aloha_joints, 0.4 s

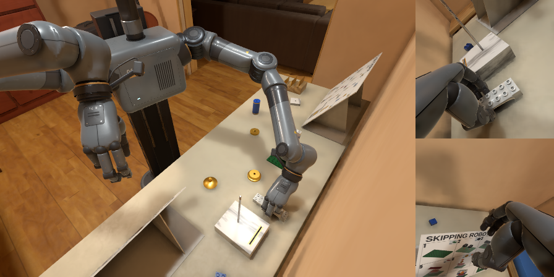R joints 117 91 -89 111 -94 85 -113, 514 -225 1166, 1 0 -100, 91 -40 1, 44, tips 17 17 123, 26 77 124, 6 77 125, -13 40 66. L joints 68 46 -81 66 124 -46 -61, 655 141 781, 1 -4 -100, -26 96 -4, 25, tips 16 -25 123, 25 -67 124, 6 -67 124, -13 -40 63. Torso joints 619. Base. Camera 865 -223 1512, -61 36 -70, 56 83 -6
[1.192, 0.804, -1.410, 1.147, 2.159, -0.800, -1.070, 0.26, 0.016, -0.025, 0.123, 0.025, -0.067, 0.124, 0.006, -0.067, 0.124, -0.013, -0.040, 0.063, 2.038, 1.581, -1.548, 1.940, -1.637, 1.490, -1.969, 0.46, 0.017, 0.017, 0.123, 0.026, 0.077, 0.124, 0.006, 0.077, 0.125, -0.013, 0.040, 0.066, 0.619, 0.000, 0.000, 0.000]

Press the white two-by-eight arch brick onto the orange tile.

[1.254, 0.900, -1.467, 1.281, 2.165, -0.745, -0.959, 0.11, 0.021, -0.061, 0.109, 0.023, -0.047, 0.118, 0.006, -0.051, 0.117, -0.013, -0.040, 0.059, 2.040, 1.581, -1.547, 1.941, -1.636, 1.493, -1.969, 0.46, 0.017, 0.016, 0.123, 0.027, 0.077, 0.124, 0.006, 0.078, 0.124, -0.013, 0.041, 0.066, 0.618, 0.000, 0.000, 0.000]
